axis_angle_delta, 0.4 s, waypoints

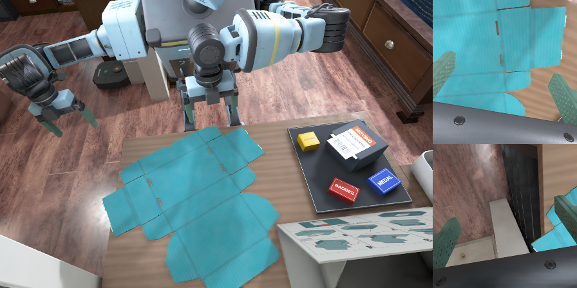R 395 -430 129, 8 16 -98, -1 99 16, 110. L 469 -7 189, 0 -1 -100, -8 100 -1, 110. Base. Camera 965 -25 708, -60 2 -80, 13 99 -7

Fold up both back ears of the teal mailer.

right position: 3.5 3.6 -2.0; rotation: 0.90 -0.44 0.07 15.0
left position: 6.7 5.2 -5.0; rotation: -0.16 -0.06 0.99 9.3; gripper: 7.2
base: 0.0 0.0 0.0
